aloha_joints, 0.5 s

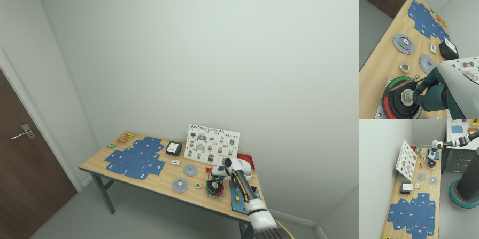R joints 23 26 75 53 -73 -56, 526 -353 891, 7 -3 -100, 69 72 3, 0, tips 13 40 125, 17 51 125, 6 44 68, -10 42 60, -22 40 54. Torso joints 461. Base. Head -12 27. Camera 77 -22 1593, 87 -18 -45, -21 -98 0
[0.403, 0.459, 1.304, 0.928, -1.278, -0.985, 0.00, 0.013, 0.040, 0.125, 0.017, 0.051, 0.125, 0.006, 0.044, 0.068, -0.010, 0.042, 0.060, -0.022, 0.040, 0.054, 0.461, 0.000, 0.000, 0.000, -0.209, 0.471]

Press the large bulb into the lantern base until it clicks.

[0.404, 0.465, 1.314, 0.931, -1.300, -0.969, 0.00, 0.015, 0.048, 0.123, 0.018, 0.043, 0.123, 0.006, 0.045, 0.066, -0.010, 0.042, 0.058, -0.022, 0.041, 0.053, 0.460, 0.000, 0.000, 0.000, -0.209, 0.471]
